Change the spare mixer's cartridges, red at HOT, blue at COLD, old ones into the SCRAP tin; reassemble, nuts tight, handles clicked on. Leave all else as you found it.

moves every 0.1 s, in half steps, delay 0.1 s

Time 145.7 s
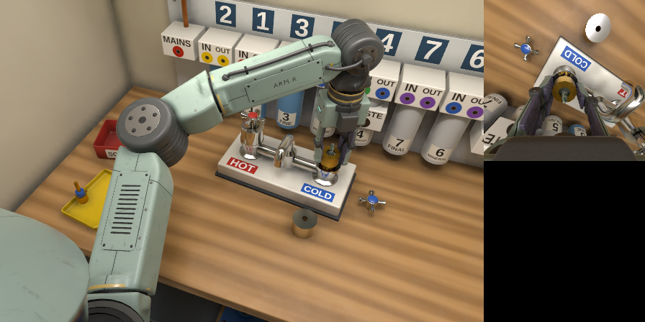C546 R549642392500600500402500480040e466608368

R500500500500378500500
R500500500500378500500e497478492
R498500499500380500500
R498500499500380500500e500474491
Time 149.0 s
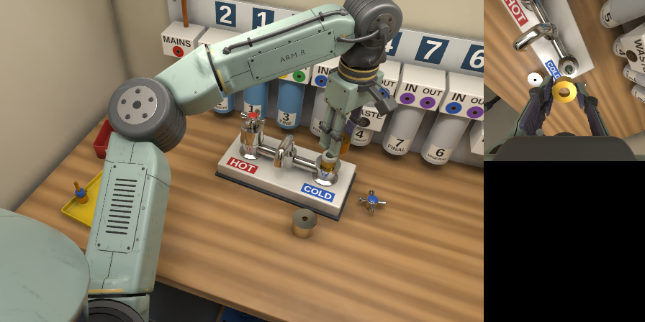C546 R550627384500600500586500552039e467593362

R512546410499564502500e489522512
R511566416499564502500e494534517
R509578426497564501500e496544521
R508590441497564501500e495554522
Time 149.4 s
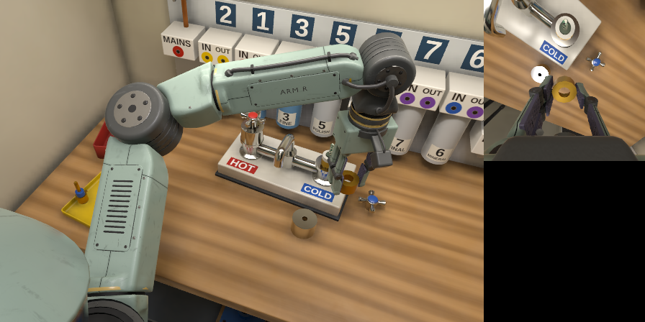C546 R553638367500600501600500508039e465597364

R506596454498564499500e500558522
R504592471498562499500e501560521
R502582483498556499500e501552516
R501562494500534500500
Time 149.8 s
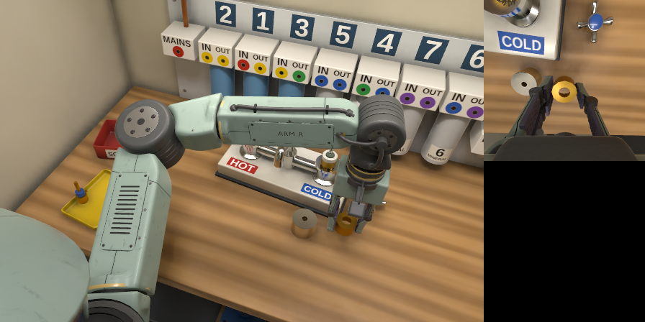C546 R554657358500600500593500463039e465609369

R499544497
R500524500
R500514500500500500515
R500506500
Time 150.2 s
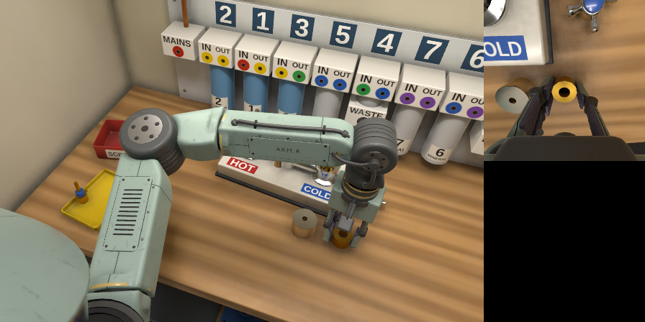C546 R554666358500600500588500453039e465615370

hold
hold
hold
hold
R500484500
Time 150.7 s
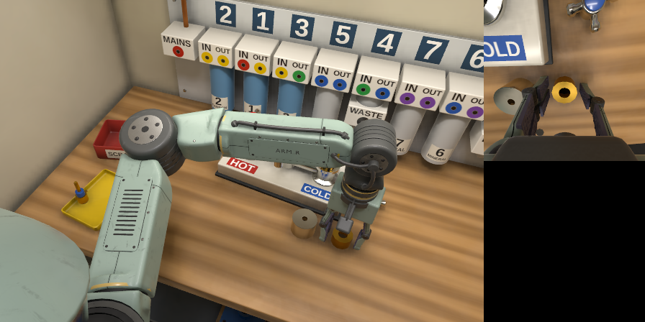C546 R554666357500600500588500453054e465615370

R500466500
R501442503
R499424506500498500492e505462489
R498410517e505456487
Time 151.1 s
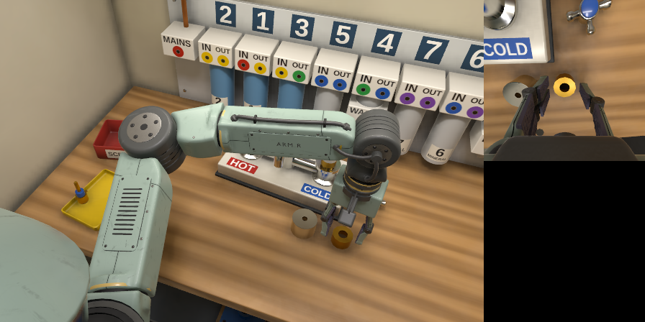C546 R554659358500600500588500453054e465613370

R495404531e505456485
R492412550e505462487
R491418567499498502500e506466488
R489432580e510476489
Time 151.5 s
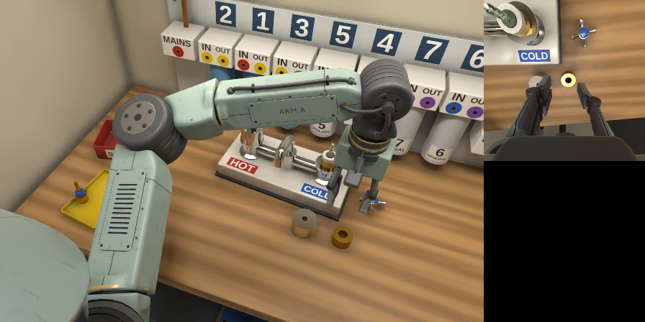C546 R553640364500600500589500454046e466604367

R489448588e511484492
R489466593e512490495
R489484587502498501500e513496497
R492504568
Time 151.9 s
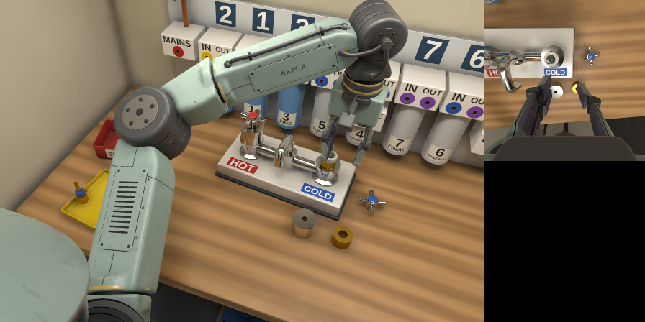C546 R550628382500600499589500455046e468600365

R495522545503498499500
R498544521
R499556506
R500552500
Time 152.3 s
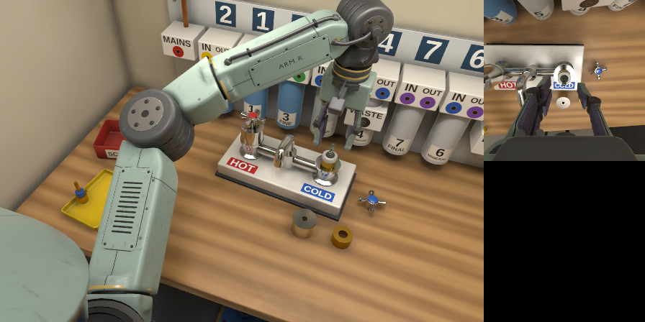C546 R549632392500600500590500456046e469603366

R500540500500500500500
R500524500
R500514500e496500500
R500506500
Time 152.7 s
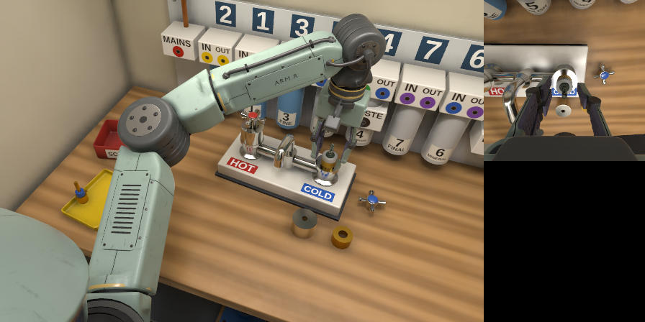C546 R549641392500600500590500456046e467607368

hold
hold
R500500500500500500460
R500500500500500500460
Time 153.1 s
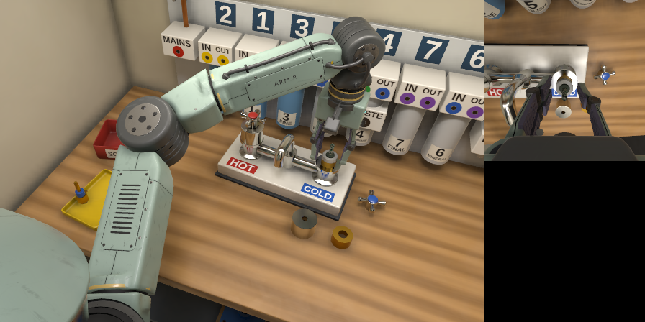C546 R549641392500600500590500456046e466607368

R500500500500500500460
R500500500500500500462
hold
hold
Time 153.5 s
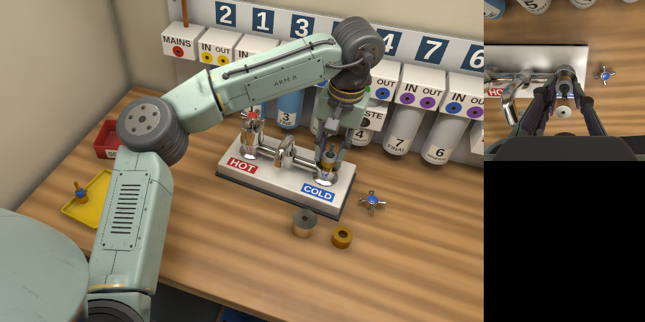C546 R549641392500600500590500456029e466607368

hold
hold
hold
hold
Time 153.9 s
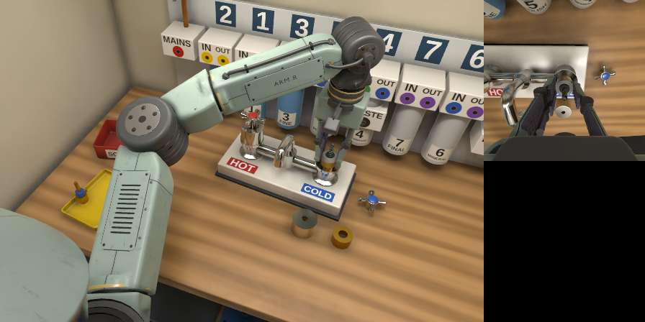C546 R549641392500600500590500456029e466607368

R500484500
R500466500
R500446500
R502440496
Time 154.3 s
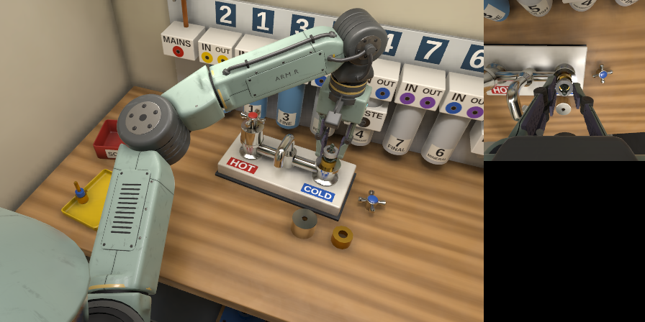C546 R549637392500600500590500456029e467605367

R511448488
R520466474
R536486451500502500500e525484490
R550504433e531488491
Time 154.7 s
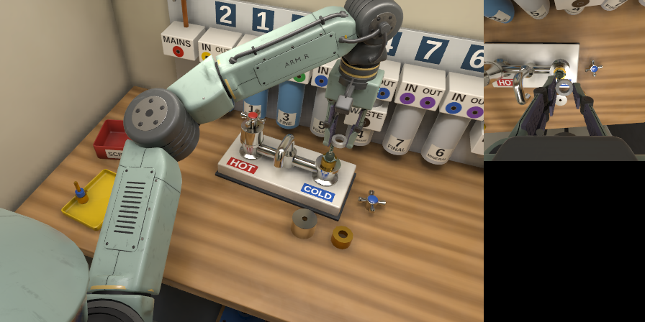C546 R552627389500600500590500456029e471601365

R557524424
R556540425
R552562430500502500500
R547578439
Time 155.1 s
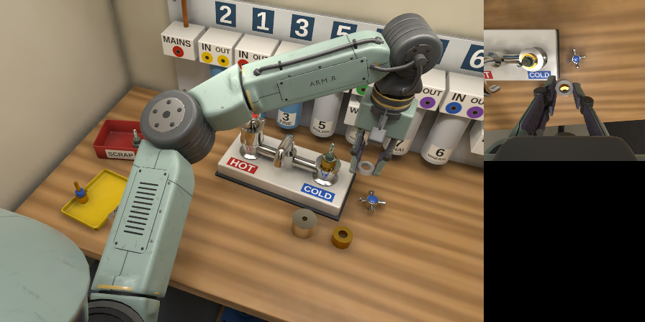C546 R563633373500600500589500455029e478601364

R537592449498502499500e517540511
R529598461e510542512
R517596475e503542513
R512590486e501540512
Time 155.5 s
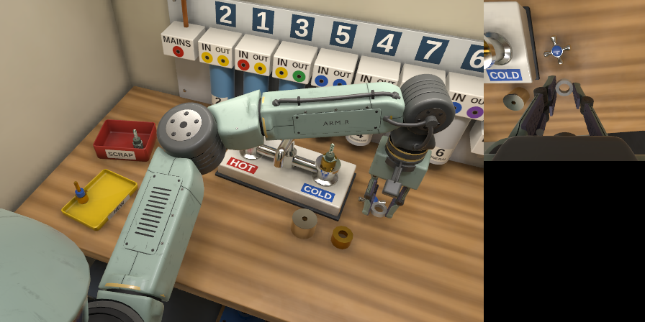C546 R571652363500600500589500454029e482609366

R505568494
R501546498500502500500
R500526500
R499516502500500500517
